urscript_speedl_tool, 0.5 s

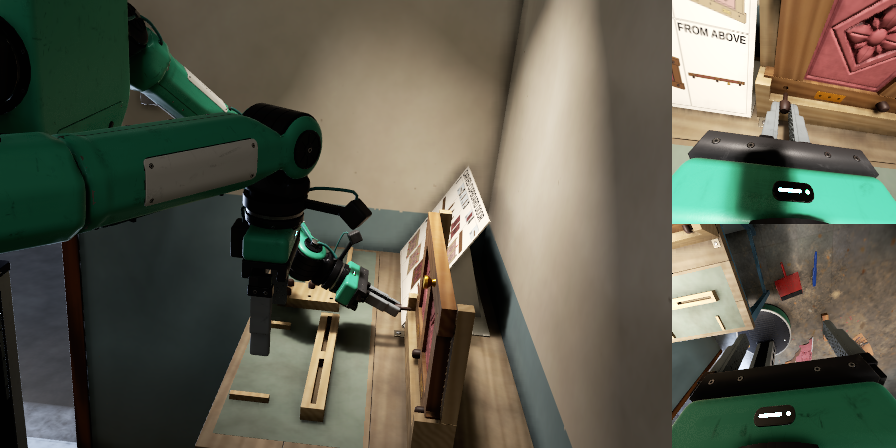R -48 381 687, 0 100 0, -8 0 -100, 110. L 165 642 1234, 90 42 -8, -9 0 -100, 15. Base. Camera 1519, 3 35 93, 100 -7 0

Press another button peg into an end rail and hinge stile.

speedl(in_tool([0.000, 0.000, 0.000, 0.00, 0.00, 0.00]), a=5) # right
rq_move(0) # right
speedl(in_tool([0.011, 0.000, 0.028, 0.02, 0.00, -0.01]), a=5) # left
rq_move(255) # left
set_base([0.000, 0.000, 0.000])
